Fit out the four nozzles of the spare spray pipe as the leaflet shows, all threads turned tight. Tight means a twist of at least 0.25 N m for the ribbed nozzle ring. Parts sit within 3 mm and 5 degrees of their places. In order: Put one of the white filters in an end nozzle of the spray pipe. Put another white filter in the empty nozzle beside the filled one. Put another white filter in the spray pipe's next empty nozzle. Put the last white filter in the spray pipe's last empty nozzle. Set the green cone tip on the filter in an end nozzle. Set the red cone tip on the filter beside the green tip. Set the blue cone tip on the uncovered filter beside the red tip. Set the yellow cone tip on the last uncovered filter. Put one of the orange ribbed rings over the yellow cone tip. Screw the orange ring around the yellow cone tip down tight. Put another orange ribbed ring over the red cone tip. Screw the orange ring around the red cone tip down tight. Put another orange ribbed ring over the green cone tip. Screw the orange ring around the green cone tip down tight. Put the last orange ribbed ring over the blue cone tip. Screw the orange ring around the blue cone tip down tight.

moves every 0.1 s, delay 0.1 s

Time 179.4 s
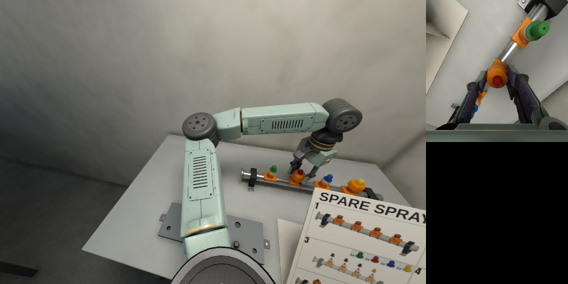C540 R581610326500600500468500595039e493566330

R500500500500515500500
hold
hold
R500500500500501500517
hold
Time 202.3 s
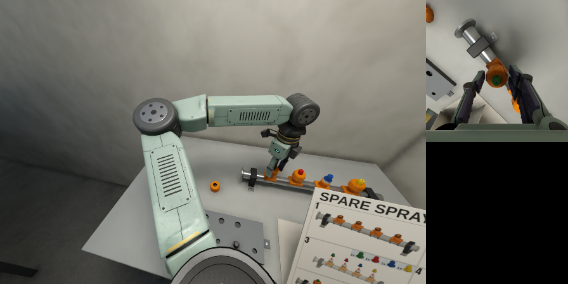C540 R558608331500600500571500570048e469550319

R500500500500476500500
hold
hold
R500500500500500500485
hold
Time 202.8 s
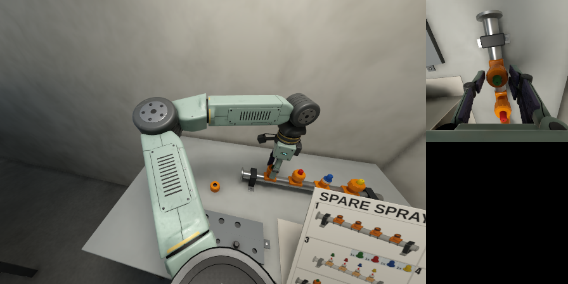C540 R558608331500600500537500593048e469549319

hold
hold
hold
hold
R500500500500512500500
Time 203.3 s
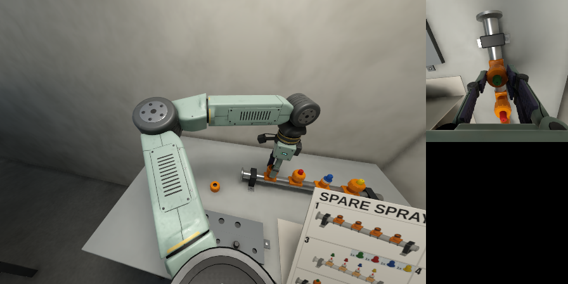C540 R558608331500600500537500593038e469549319

R500500500500534500490e500515506
R500501500500551500500
R500501500500557500500
R500501500500557500500
R500501500500557500500e502521507
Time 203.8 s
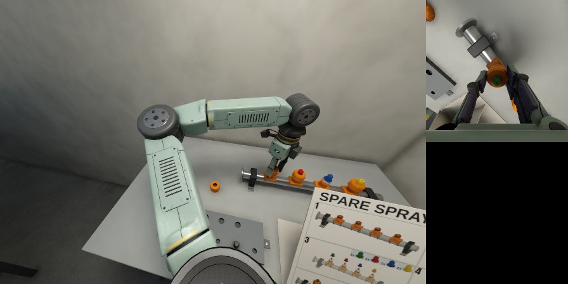C540 R558608331500600500583500556038e469556321

R501501500500556500500
R501501500500557500500e501506502
R501501500500557500500
R501501500500557500500e501503501
R501501500500558500500e500496499
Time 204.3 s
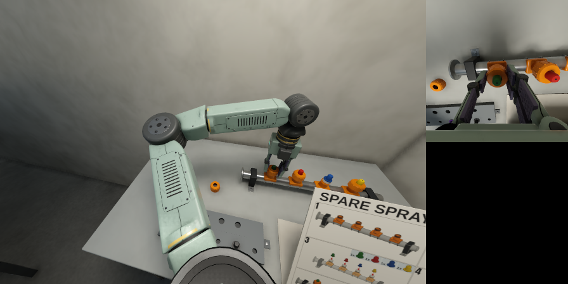C540 R558609331500600500592500461038e469562323

R501501500500557500500
R501501500500558500500e501499500
R501501500500558500500e501496499
R502501499500556500500
R502501499500556500500e503504502
